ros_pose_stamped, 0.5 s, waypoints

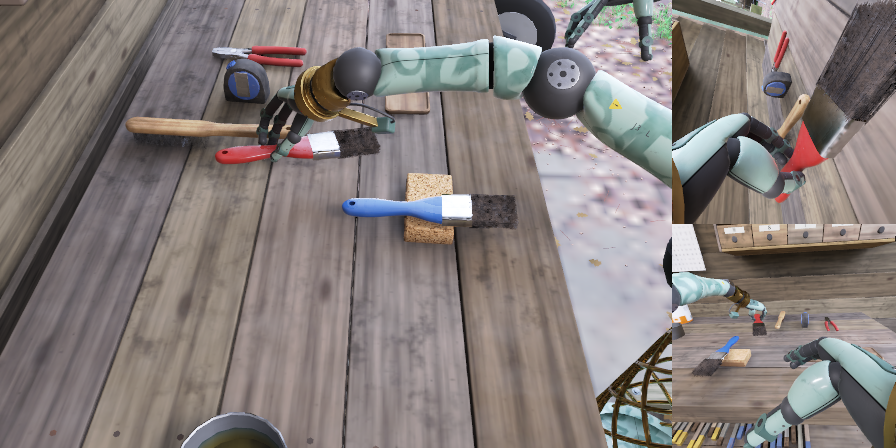R 363 -20 155, -31 67 -67, 89 45 4, 81, tips 13 -10 103, 18 89 104, 3 90 105. L 591 400 74, 23 48 -85, -94 35 -5, 17, tips 13 -22 104, 18 -51 106, 4 -53 105. Camera 18 775 597, 54 -46 -71, -66 -75 -2
right_pose: {position: {x: 0.3634, y: -0.0199, z: 0.1549}, orientation: {x: -0.473, y: -0.782, z: -0.226, w: 0.337}}
right_gripper: {position: 0.0806}
right_thumb: {thumb_x: 0.0126, thumb_y: -0.0103, thumb_z: 0.1033}
right_index: {index_x: 0.0178, index_y: 0.0890, index_z: 0.1043}
right_middle: {middle_x: 0.0034, middle_y: 0.0896, middle_z: 0.1053}
left_pose: {position: {x: 0.5912, y: 0.3997, z: 0.0745}, orientation: {x: -0.555, y: 0.785, z: 0.136, w: 0.240}}
left_gripper: {position: 0.0174}
left_thumb: {thumb_x: 0.0129, thumb_y: -0.0218, thumb_z: 0.1040}
left_index: {index_x: 0.0179, index_y: -0.0507, index_z: 0.1055}
left_middle: {middle_x: 0.0039, middle_y: -0.0529, middle_z: 0.1046}

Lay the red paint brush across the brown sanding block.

right_pose: {position: {x: 0.3630, y: -0.0208, z: 0.1551}, orientation: {x: -0.473, y: -0.782, z: -0.227, w: 0.336}}
left_pose: {position: {x: 0.5220, y: 0.3427, z: 0.1504}, orientation: {x: -0.485, y: 0.833, z: 0.110, w: 0.242}}
left_gripper: {position: 0.0019}
left_thumb: {thumb_x: 0.0139, thumb_y: -0.0398, thumb_z: 0.0990}
left_index: {index_x: 0.0169, index_y: -0.0377, index_z: 0.1005}
left_middle: {middle_x: 0.0036, middle_y: -0.0482, middle_z: 0.1026}
